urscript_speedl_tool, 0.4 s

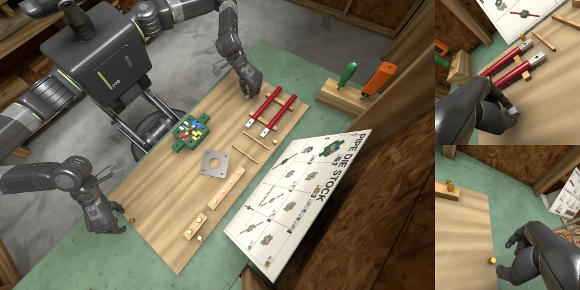R -372 654 47, 0 100 0, 27 0 -96, 22, tips 15 22 125, 15 73 126, 6 44 74, -10 41 66, -22 39 60. L 60 706 537, 0 100 0, -81 0 59, 3, tips 15 -32 125, 16 -56 127, 6 -43 75, -10 -41 66, -21 -39 60. Base. Camera 742, -9 91 40, 99 10 0

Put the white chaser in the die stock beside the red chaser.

speedl(in_tool([0.000, 0.000, 0.000, 0.00, 0.00, 0.00]), a=5) # right
rq_move(198) # right
set_thumb([0.000, 0.000, 0.000]) # right
set_index([0.000, 0.000, 0.000]) # right
set_middle([0.000, 0.000, 0.000]) # right
set_ring([0.000, 0.000, 0.000]) # right
set_little([0.000, 0.000, 0.000]) # right
speedl(in_tool([0.000, 0.001, -0.030, 0.00, 0.00, 0.00]), a=5) # left
rq_move(255) # left
set_thumb([0.005, -0.025, -0.009]) # left
set_index([0.003, 0.019, -0.008]) # left
set_middle([0.000, 0.000, -0.011]) # left
set_ring([0.000, 0.000, -0.011]) # left
set_little([0.002, -0.003, -0.010]) # left
set_base([0.000, 0.000, 0.000])
